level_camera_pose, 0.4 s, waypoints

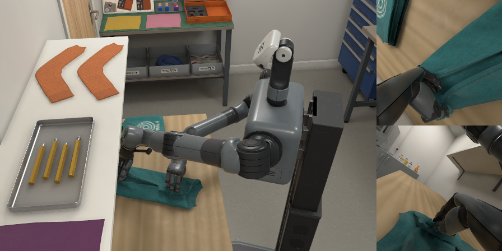R -69 1220 1062, -14 85 -51, -32 -52 -79, 0, tips 15 39 124, 24 52 125, 6 53 126, -13 48 121. L -313 1231 1134, -35 65 -67, 13 -68 -72, 39, tips 17 -19 123, 26 -74 124, 6 -74 125, -15 -73 121. Base. Camera 1273, -1 64 77, 100 2 0
R483805515486585449468448421000t500500500i500500500m500500500r500500500 L422808534465565433513432428039t500500500i500500500m500500500r500500500 B500500500

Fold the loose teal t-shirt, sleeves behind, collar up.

R483805516t508542478i498474487m500487493r500501500 L423807540465567434512434426037t500499500m500501500r499498500
